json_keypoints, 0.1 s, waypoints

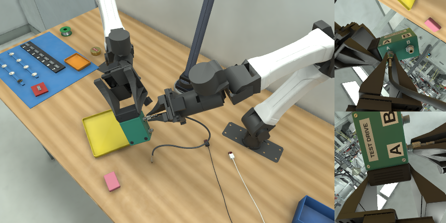R 322 -1 199, 79 61 3, -58 72 38, 60. L 288 49 187, 57 -73 -38, 52 68 -52, 12. Camera 621 315 719, -54 -35 -77, -56 83 2
{"right": {"points": [227.5, -74.5, 195.4, 345.2, -29.6, 183.6, 299.2, 28.0, 214.3]}, "left": {"points": [219.8, 136.8, 232.2, 296.6, 60.0, 178.7, 279.9, 38.4, 195.4]}}

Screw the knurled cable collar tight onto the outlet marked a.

{"right": {"points": [227.2, -74.0, 195.8, 342.1, -26.0, 185.4, 302.2, 24.5, 212.2]}, "left": {"points": [221.4, 136.7, 231.9, 301.3, 57.7, 187.4, 278.9, 41.1, 185.6]}}
